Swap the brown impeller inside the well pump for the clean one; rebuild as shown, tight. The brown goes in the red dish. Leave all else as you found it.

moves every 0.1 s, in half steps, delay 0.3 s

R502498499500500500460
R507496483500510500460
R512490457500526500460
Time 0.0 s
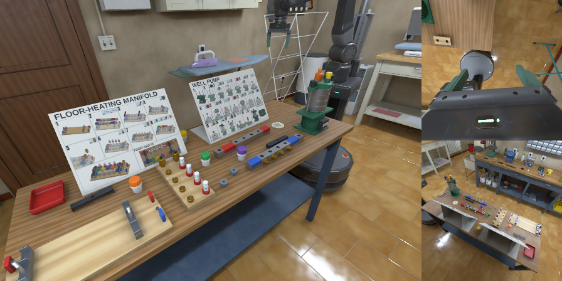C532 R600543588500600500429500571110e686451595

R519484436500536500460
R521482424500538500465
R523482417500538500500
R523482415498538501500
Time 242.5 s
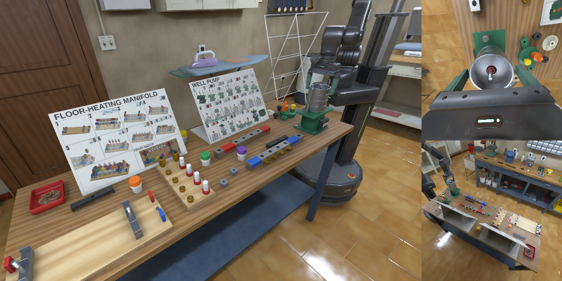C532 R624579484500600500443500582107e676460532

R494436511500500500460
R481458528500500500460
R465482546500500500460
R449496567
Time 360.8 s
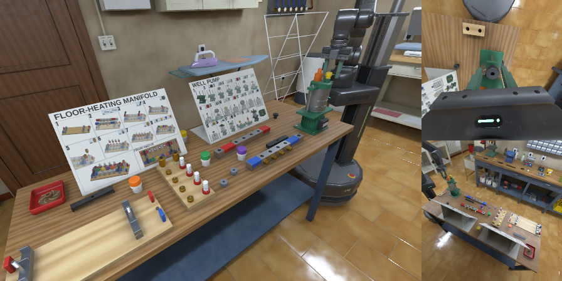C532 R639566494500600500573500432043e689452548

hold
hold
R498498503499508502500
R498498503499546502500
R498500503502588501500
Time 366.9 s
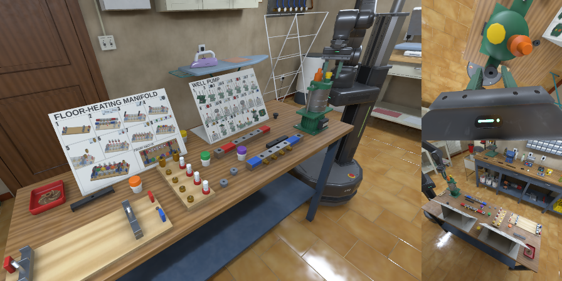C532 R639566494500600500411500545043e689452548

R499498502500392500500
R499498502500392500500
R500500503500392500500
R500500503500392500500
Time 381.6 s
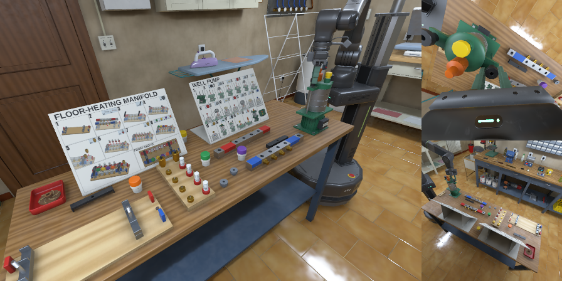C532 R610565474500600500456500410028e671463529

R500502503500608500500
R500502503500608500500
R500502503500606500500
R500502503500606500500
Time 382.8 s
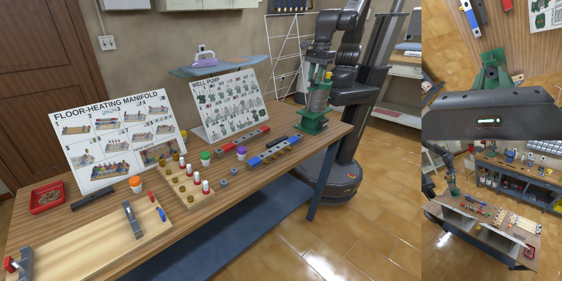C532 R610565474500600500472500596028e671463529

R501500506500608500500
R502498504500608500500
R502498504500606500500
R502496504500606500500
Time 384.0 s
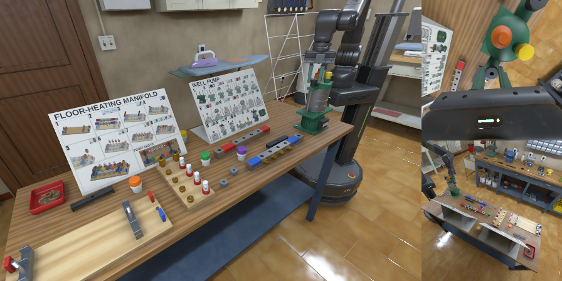C532 R610565474500600500592500461028e671463529

hold
hold
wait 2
R500500503500500500500
R500500503500492500500
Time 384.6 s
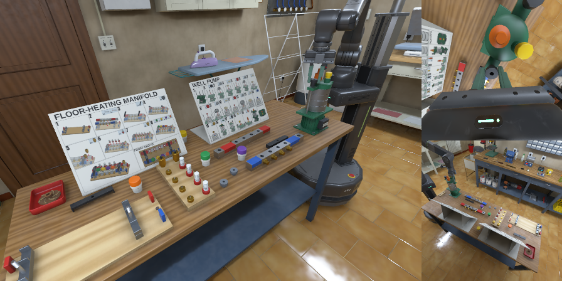C532 R610565474500600500591500460036e671463529

R502500501500454500500
R502498501500412500500
R500498503500392500500
R502498504500390500500
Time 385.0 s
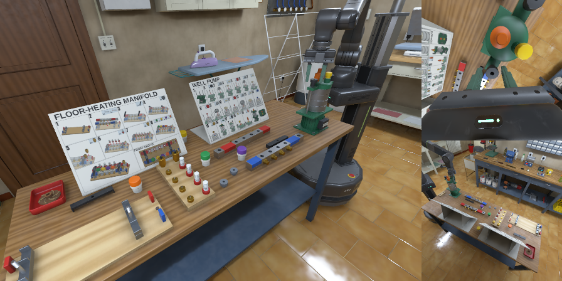C532 R610565474500600500592500462043e671463529

R502500504500390500500
R502498501500390500500
R502498501498390499500
R500498503498388499500
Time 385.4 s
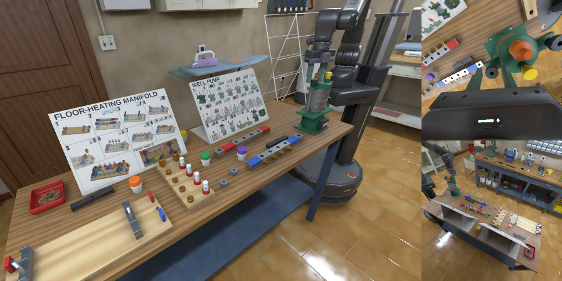C532 R610565474500600500594500533043e671463529

R500500503500388500500
R502500504500390500500
R503498502500390500500
R500498503500390500500
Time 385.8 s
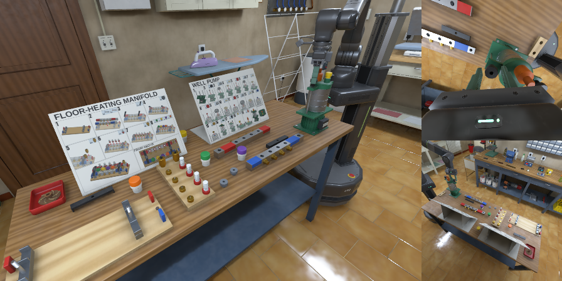C532 R610565474500600500548500588043e671463529

R500498503500390500500
R500498503500390500500
R500498503500390500500
R502500501500388500500
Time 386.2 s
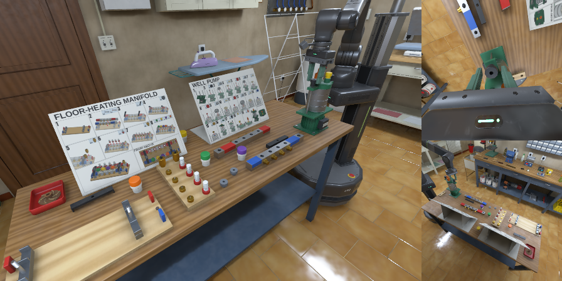C532 R610565474500600500458500591043e671463529

R503500502500388500500
R502498504500390500500
R500498503500390500500
R500498503500390500500
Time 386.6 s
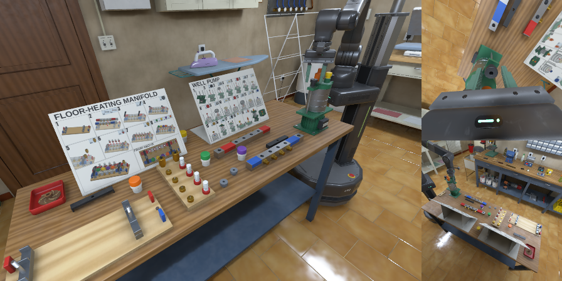C532 R610565474500600500408500539043e671463529

R502498501498390499500
R503498502498390499500
R502500504499388502500
R500498503499388502500
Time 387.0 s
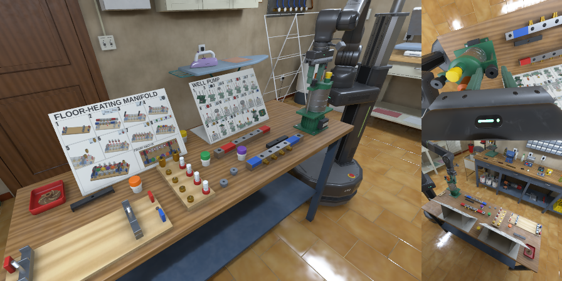C532 R610565474500600501414500449043e671463529

R500498503500390500500
R500500503500390500500
R500500503500390500500
R502498501500398500500
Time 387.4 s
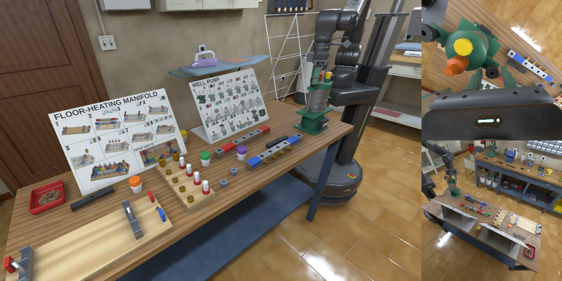C532 R610565474500600500480500402043e671463529

R503498502500436500500
R502498504500476500500
hold
R500498503497500500460
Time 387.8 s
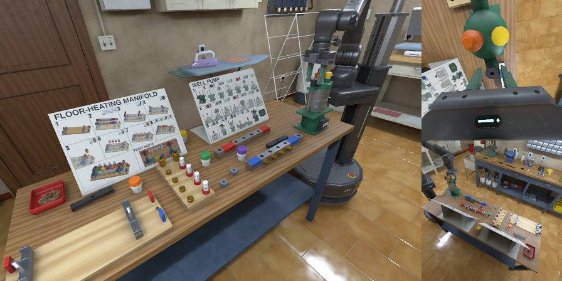C532 R610565474500600500557500418043e671463529

R502498501497502500460
R500498503500502500460
hold
R500498503500500500471
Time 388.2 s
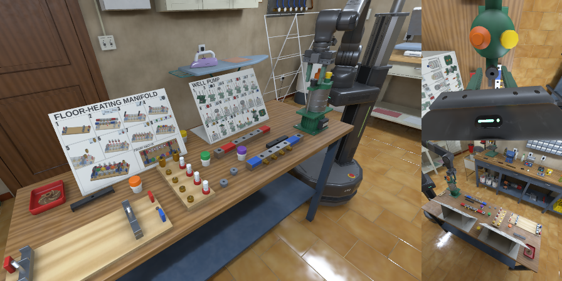C532 R610565474500600500566500425043e671463529

hold
R500498503500506500500
R500498503500546500500
R500498503500588500500
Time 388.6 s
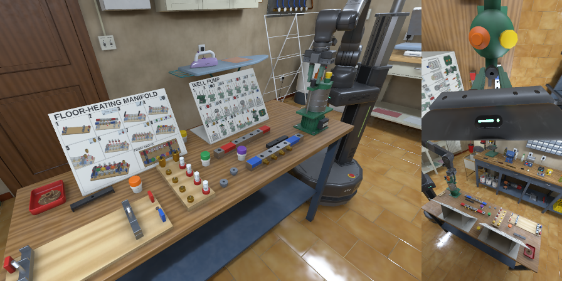C532 R610565474500600500565500424028e671463529

R500498503500608500500
R500498503500610500500
R500498503500610500500
R500498503500610500500
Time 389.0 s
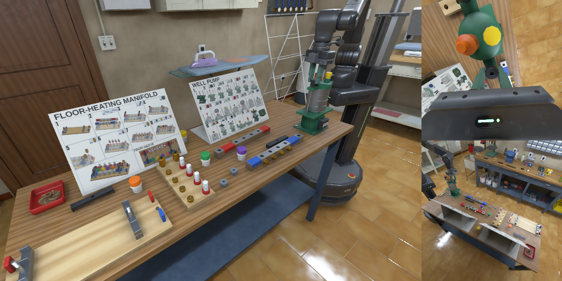C532 R610565474500600500527500404028e671463529

R500498503500610500500
R500498503500612500500
R502498504500612500500
R502498504500610500500
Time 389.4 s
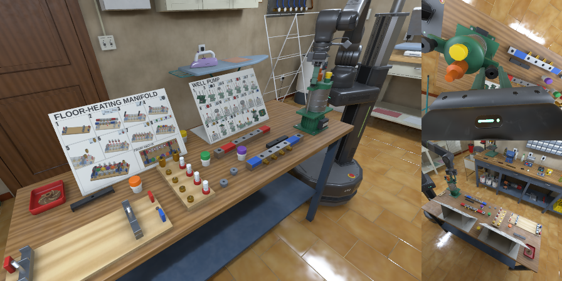C532 R610565474500600500447500415028e671463529

R501498506500610500500
R501498506500612500500
R502498504500612500500
R502498504500610500500
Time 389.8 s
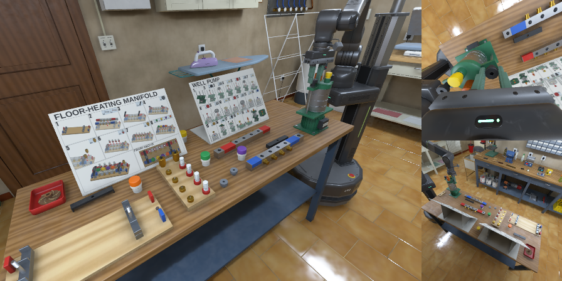C532 R610565474500600500402500482028e671463529

R502498504500610500500
R502498504500610500500
R502498504500610500500
R502498504500612500500
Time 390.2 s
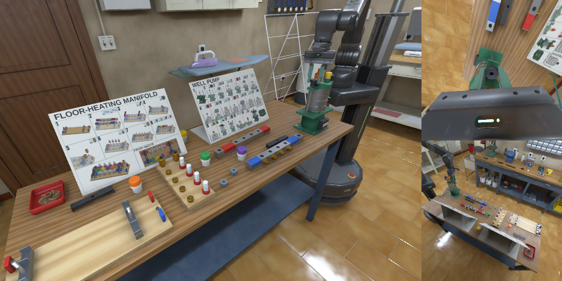C532 R610565474500600500421500561028e671463529

R502498504500612500500
R502498504500610500500
R502498504500610500500
R502498504500610500500
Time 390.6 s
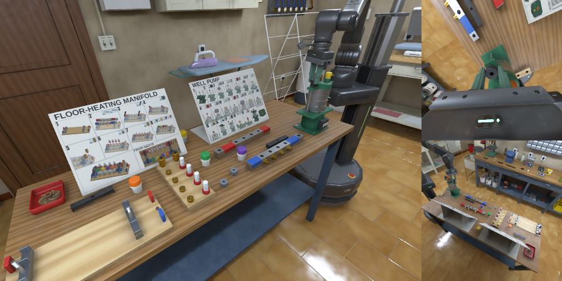C532 R610565474500600500482500598028e671463529

R502498504500612500500
R502498504500612500500
R502498504500610500500
R502498504500610500500
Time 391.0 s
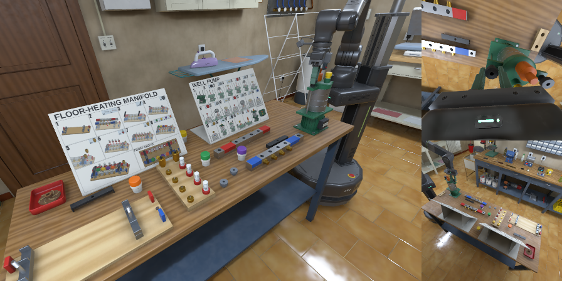C532 R610565474500600500561500580028e671463529

R502498504500610500500
R500498503500604500500
R500498503500566500500
hold
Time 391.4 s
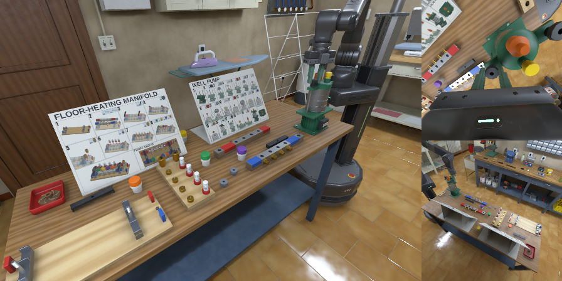C532 R610565474500600500600500498028e671463529

hold
hold
R500498503500500500515
hold
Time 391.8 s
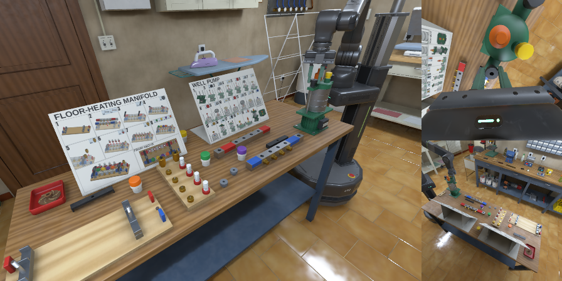C532 R610566474500600500591500460028e671463529

hold
hold
hold
hold
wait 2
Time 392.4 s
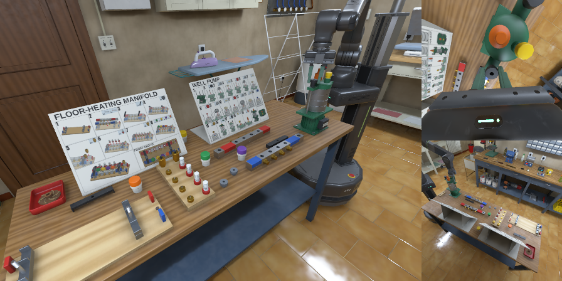C532 R610566474500600500591500459028e671463529

R503498502500474500500
R503498502500430500500
R502498504500400500500
R500498503500390500500
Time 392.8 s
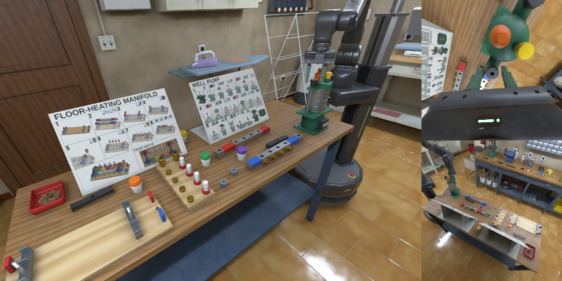C532 R610565474500600500592500462043e671463529

R500498503500390500500
R500500503500390500500
R502498504500388500500
R503498502500388500500
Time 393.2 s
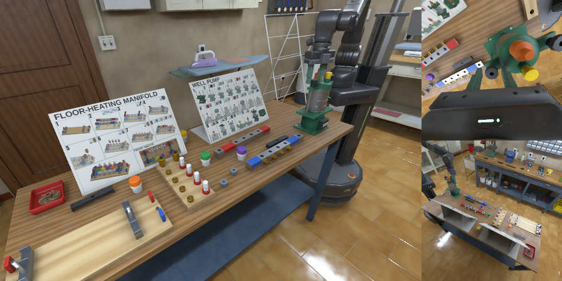C532 R610565474500600500594500533043e671463529

R502498501498390499500
R500498503500390500500
R500498503500390500500
R503498502500390500500
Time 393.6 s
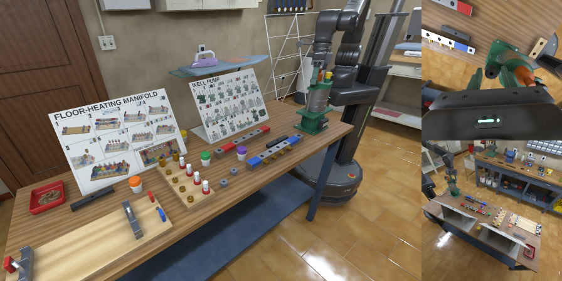C532 R610566474500600500538500592043e671463529

R500498503500390500500
R500498503500388500500
R500498503500388500500
R502498504500390500500
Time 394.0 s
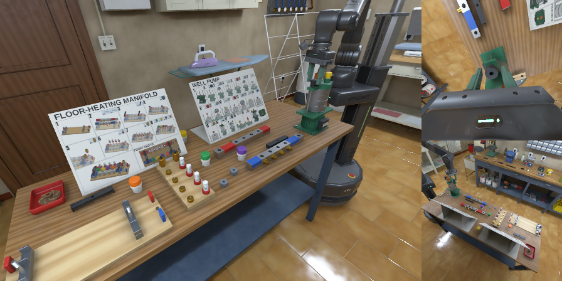C532 R610566474500600500458500591043e671463529

R502498504500390500500
R502498501500390500500
R502498501500390500500
R500498503500390500500
